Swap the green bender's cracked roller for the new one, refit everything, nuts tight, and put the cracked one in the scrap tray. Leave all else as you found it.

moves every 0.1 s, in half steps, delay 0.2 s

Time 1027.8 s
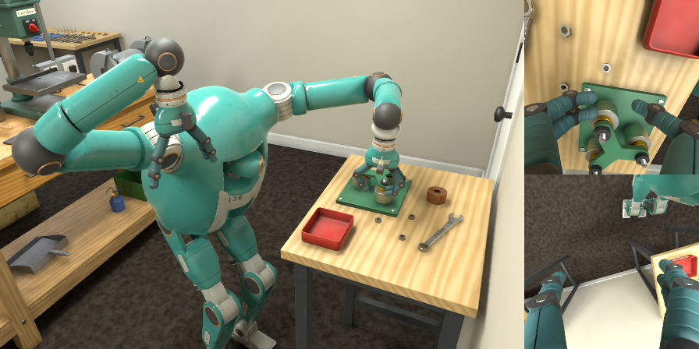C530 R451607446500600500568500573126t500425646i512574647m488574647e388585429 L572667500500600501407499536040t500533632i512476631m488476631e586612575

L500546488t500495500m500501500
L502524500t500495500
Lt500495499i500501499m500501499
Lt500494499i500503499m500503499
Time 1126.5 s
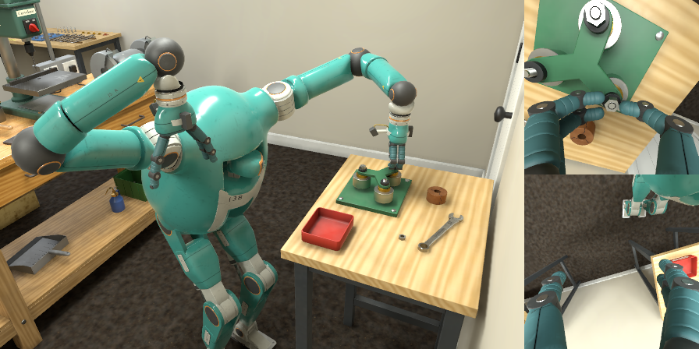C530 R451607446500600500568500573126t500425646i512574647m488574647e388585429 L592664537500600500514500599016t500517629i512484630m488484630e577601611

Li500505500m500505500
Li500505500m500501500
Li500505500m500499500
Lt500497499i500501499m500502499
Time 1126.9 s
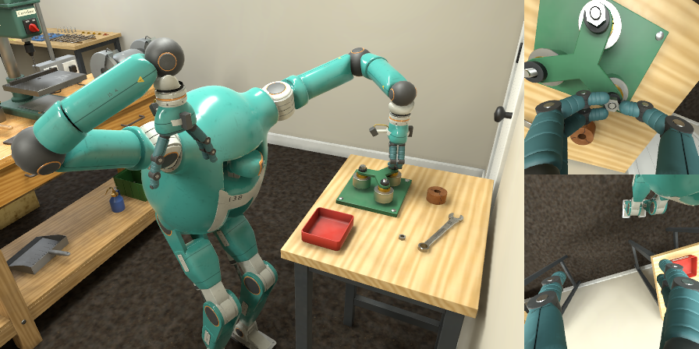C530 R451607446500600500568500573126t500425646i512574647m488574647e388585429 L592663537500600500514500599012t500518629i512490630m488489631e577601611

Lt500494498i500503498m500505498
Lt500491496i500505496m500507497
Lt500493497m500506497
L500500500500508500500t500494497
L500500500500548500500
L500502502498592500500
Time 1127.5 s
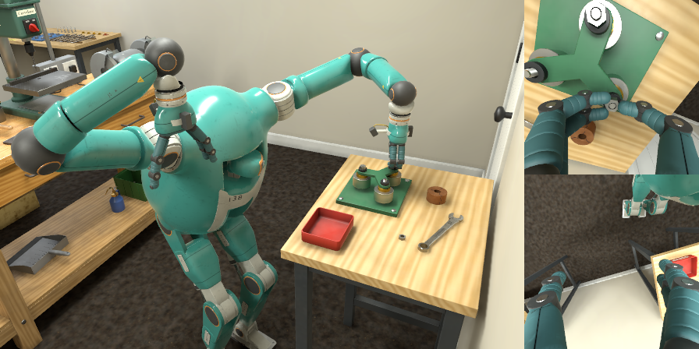C530 R451607446500600500568500573126t500425646i512574647m488574647e388585429 L592663537500600500515500599010t500517629i512491631m488489631e577601611

L502500502498612502500
L502500500500616502500e500494498
L502500500500616500500t500493496i500507495m500507496
L502500500498616500500t500492496m500508496
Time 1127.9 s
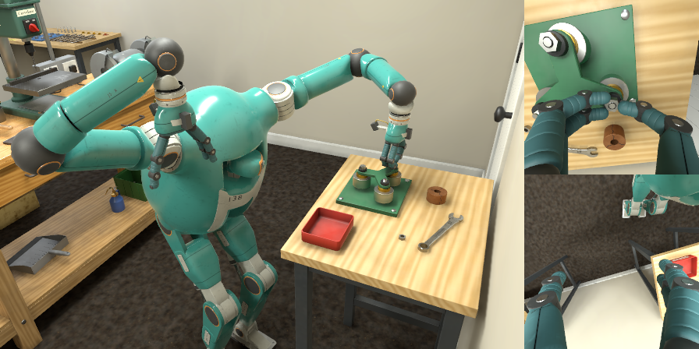C530 R451607446500600500568500573126t500425646i512574647m488574647e388585429 L592663538500600500573500568010t500516629i512490631m488489631e577602611

L502500500498618502500i500508495
L502500498498618502500
L502500498498616500500m500509495
L502500498498616500500
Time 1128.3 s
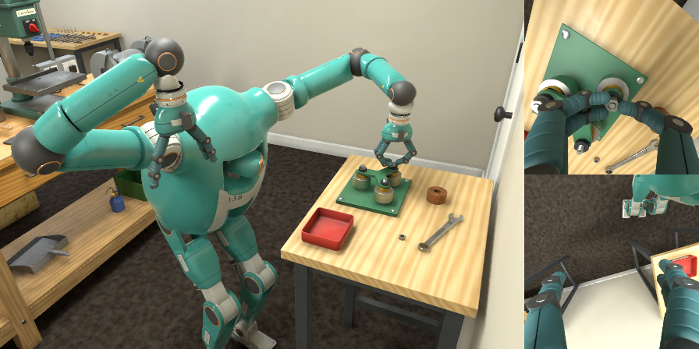C530 R451607446500600500568500573126t500425646i512574647m488574647e388584429 L592663538500600500599500488009t500516629i512490631m488489631e577602611

L501500496500618500500
L501500496500610500500e501498496
L501500496498568502500
L499500496498524502500
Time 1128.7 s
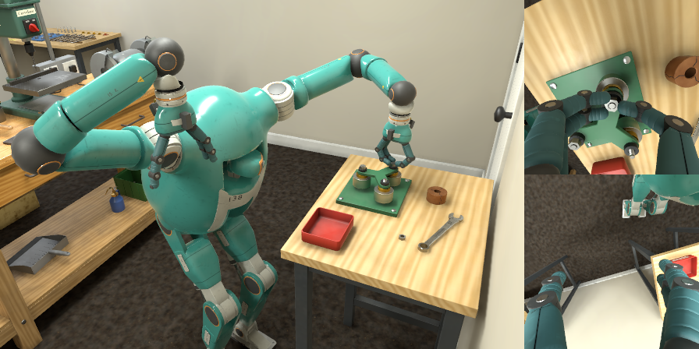C530 R451607446500600500568500573126t500425646i512574647m488574647e388584429 L592664538500600500555500416009t500516629i512490631m488489631e577603611

L499500496500504500500
hold
L499500496500504500500
L499500496498528500500
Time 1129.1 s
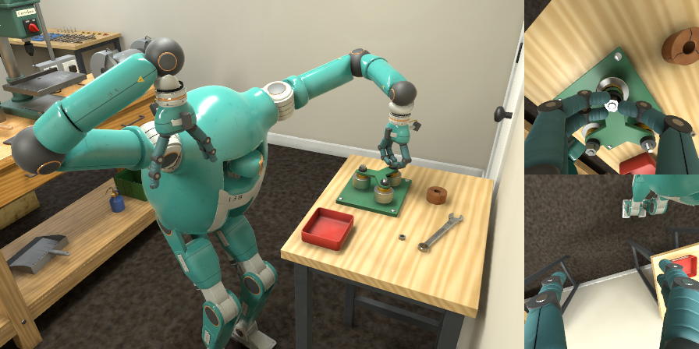C530 R451607446500600500568500573126t500425646i512574647m488574647e388584429 L592664538500600500537500407009t500516629i512490631m488489631e577602611

L499500496498554500500
L499500496498566500500
L499500496500566500500
L499500496500542500500
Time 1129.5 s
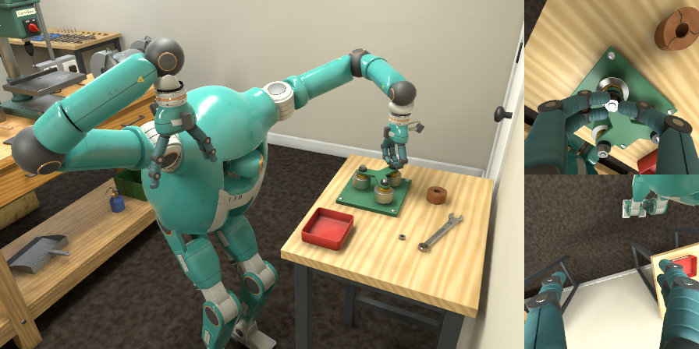C530 R451607446500600500568500573126t500425646i512574647m488574647e388584429 L592664538500600500511500401009t500516629i512490631m488489631e577602611

hold
hold
L499500496498544502500
L499500496498586502500
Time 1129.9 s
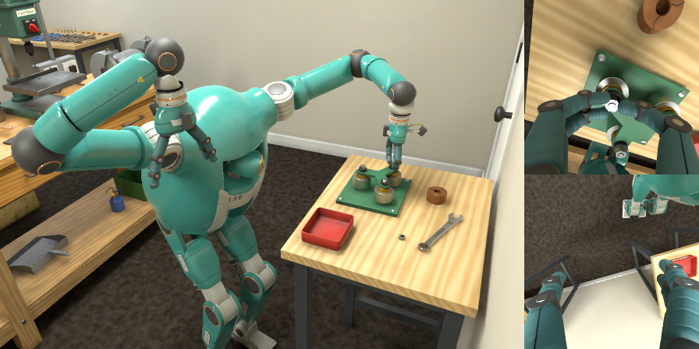C530 R451607446500600500568500573126t500425646i512574647m488574647e388584429 L592664538500600500486500401009t500516629i512490631m488489631e577603611

L497500496498602500500e500496498
L497500496498604500500
L497500496500606502500
L497500496500606502500
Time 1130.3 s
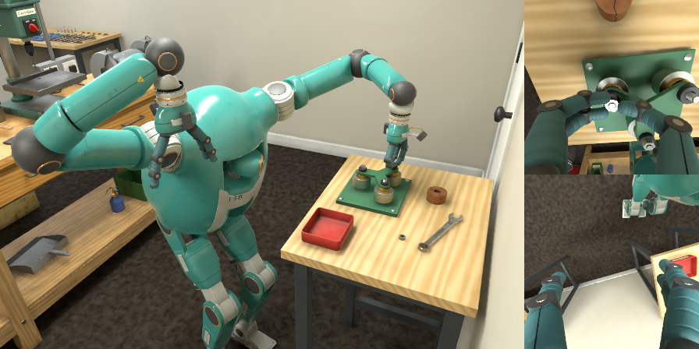C530 R451607446500600500568500573126t500425646i512574647m488574647e388584429 L592664538500600500432500427009t500516629i512490631m488489631e577603611

L498500498498606502500
L498500498498598502500
L498500498500562500500t500493497i500509494
L498500498500524500500
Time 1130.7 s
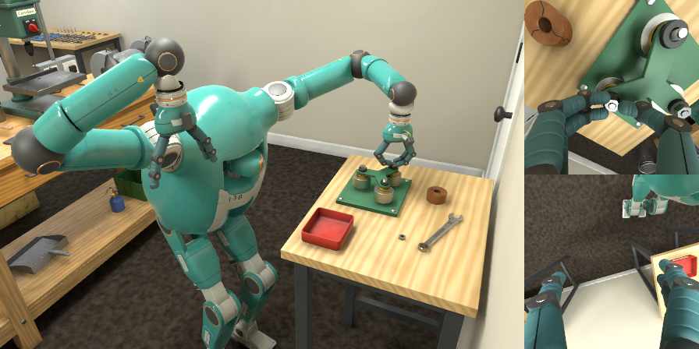C530 R451607446500600500568500573126t500425646i512574647m488574647e388584429 L592664537500600500400500496010t500516629i512490631m488489631e577603611

hold
hold
L498500498500528500500
L496500499498558502500e498494500
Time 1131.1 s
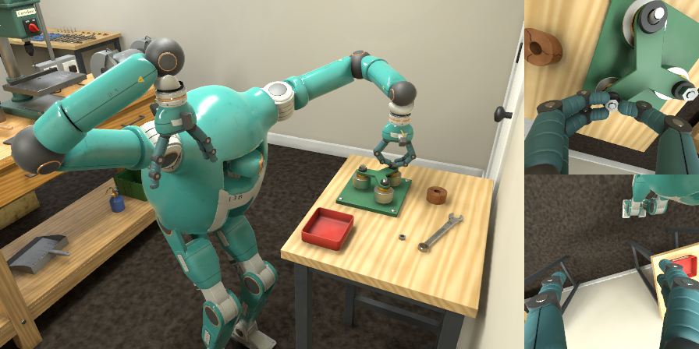C530 R451607446500600500568500573126t500425646i512574647m488574647e388584429 L592663537500600500401500515010t500516629i512490631m488490631e577604611

L498500498498568502500
L498502500500564500500
L496502499500542500500
hold
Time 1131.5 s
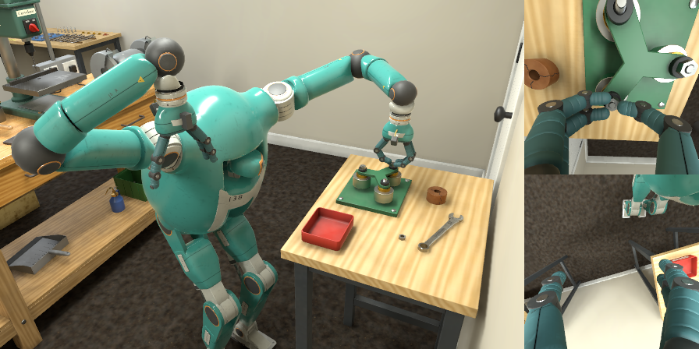C530 R451607446499600500568500573126t500425646i512574647m488574647e388585429 L592663537500600500414500551008t500516629i512491630m488491631e577603611

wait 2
Lt500495498i500507496m500505497
Lt500498499i500502499m500502499
Lt500501500i500499500m500499500
Lt500503500i500498500m500498500
L498502498t500504500i500496500m500496500
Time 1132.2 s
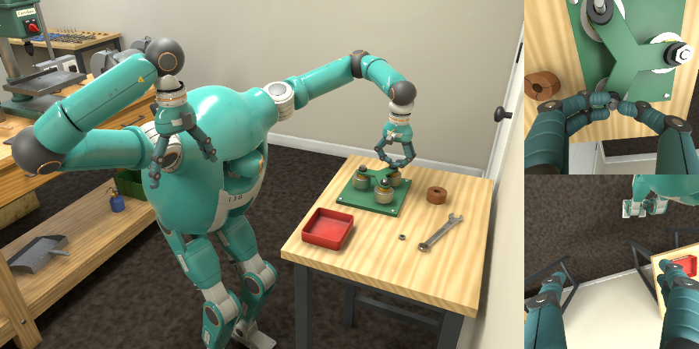C530 R451607446500600500568500573126t500425646i512574647m488574647e388584429 L592663537500600500421500562008t500516629i512490630m488491631e577603611

Lt500505500i500495500m500495500
Lt500505500i500491500m500489500
Lt500503500m500489499
Lm500493500
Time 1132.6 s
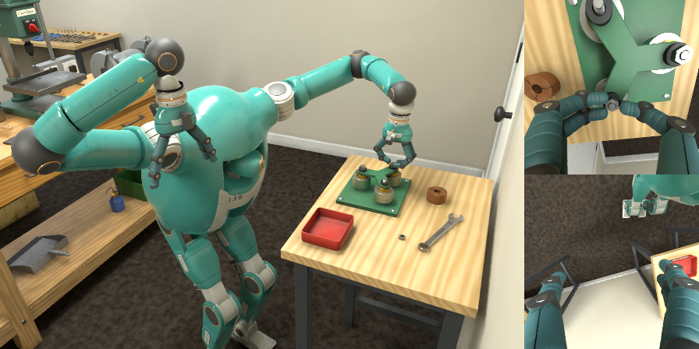C530 R451607446500600500568500573126t500425646i512574647m488574647e388584429 L592663537500600500421500562015t500519629i512487630m488487631e577603611

Lm500498500
Lm500501500
L500492500t500499501
L500484500m500501500
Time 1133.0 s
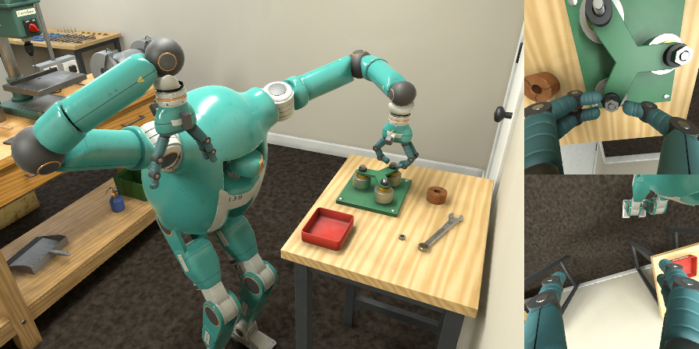C530 R451607446500600500568500573126t500425646i512574647m488574647e388584429 L592664537500600500421500562026t500522629i512480630m488478630e577603611

L500482500
L500484500
L500488500
hold
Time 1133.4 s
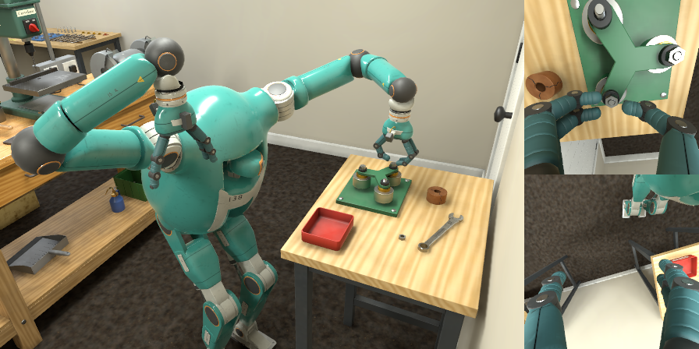C530 R451607446500600500568500573126t500425646i512574647m488574647e388584429 L592661537500600500421500562025t500521630i512480630m488479630e577603611

hold
hold
L500488498t500501500i500499500m500499500
L499476494500496500500
L497480482500486500500
